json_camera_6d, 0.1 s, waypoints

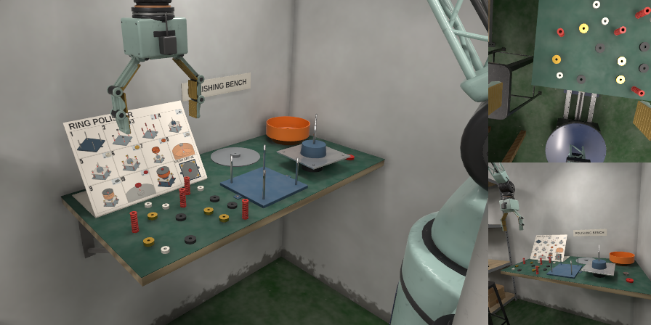R -196 -91 939, -1 92 39, 74 -26 62, 176. Base. Camera 625, 1 -92 -39
{"arm": {"position": [-0.196, -0.091, 0.939], "rotation": [-0.670, -0.296, 0.681, 0.743, -0.258, 0.618], "gripper": 0.176}, "base": [0.000, 0.000, 0.000]}

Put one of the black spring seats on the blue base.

{"arm": {"position": [-0.196, -0.089, 0.940], "rotation": [-0.670, -0.296, 0.681, 0.743, -0.258, 0.618], "gripper": 0.176}, "base": [0.000, 0.000, 0.000]}
